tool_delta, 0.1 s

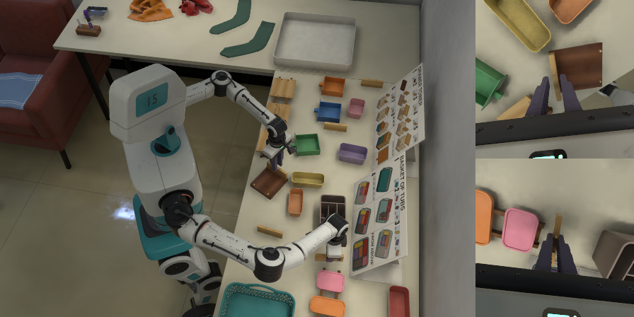R 233 1614 680, 0 100 0, 6 0 100, 10. L 58 1598 1090, 0 100 0, -67 0 -74, 24. Base. Camera 2470, -6 81 58, 100 7 0

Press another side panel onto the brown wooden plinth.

R508510448500500502491 L482484463500500517540 B500500500
